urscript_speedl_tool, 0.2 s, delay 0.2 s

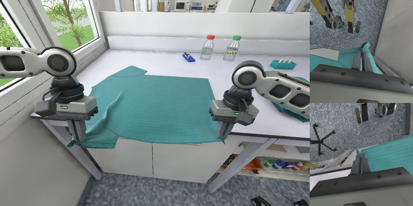R 226 352 239, -2 99 -17, -99 0 10, 6. L -218 308 202, -3 95 -31, -99 0 10, 6. Base. Head 6 41. Camera 400, 0 66 75, 100 0 0

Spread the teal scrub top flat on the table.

speedl(in_tool([-0.014, -0.010, -0.029, 0.01, 0.21, 0.01]), a=5) # right
rq_move(238) # right
speedl(in_tool([-0.036, 0.003, -0.101, 0.01, 0.07, 0.00]), a=5) # left
rq_move(238) # left
set_base([0.000, 0.000, 0.00])
set_head([0.00, 0.00])
